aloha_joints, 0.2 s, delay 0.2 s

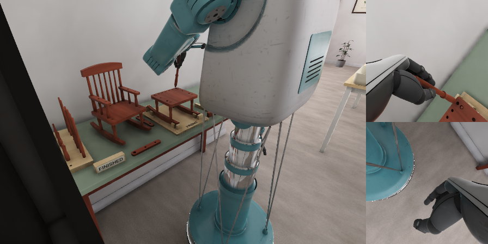R joints -9 27 -46 54 23 -31 25, 36 -299 542, -66 -6 -75, 74 7 -67, 24, tips 15 19 124, 16 74 126, 6 43 74. L joints 55 -1 -68 87 5 -80 56, 518 -95 1000, 23 -1 -97, -94 25 -22, 1, tips 15 -38 124, 24 -57 125, 6 -52 125. Torso joints 394. Base. Camera -310 647 1260, 63 -60 -49, -69 -73 0
[0.955, -0.026, -1.190, 1.511, 0.079, -1.395, 0.984, 0.01, 0.015, -0.038, 0.124, 0.024, -0.057, 0.125, 0.006, -0.052, 0.125, -0.160, 0.465, -0.797, 0.936, 0.407, -0.536, 0.434, 0.25, 0.015, 0.019, 0.124, 0.016, 0.074, 0.126, 0.006, 0.043, 0.074, 0.394, 0.000, 0.000, 0.000]

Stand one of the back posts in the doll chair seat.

[0.944, -0.010, -1.221, 1.533, 0.060, -1.387, 1.020, 0.00, 0.017, -0.045, 0.122, 0.023, -0.051, 0.123, 0.006, -0.052, 0.125, -0.163, 0.467, -0.796, 0.942, 0.404, -0.539, 0.437, 0.26, 0.015, 0.019, 0.125, 0.016, 0.074, 0.126, 0.006, 0.043, 0.075, 0.394, 0.000, 0.000, 0.000]
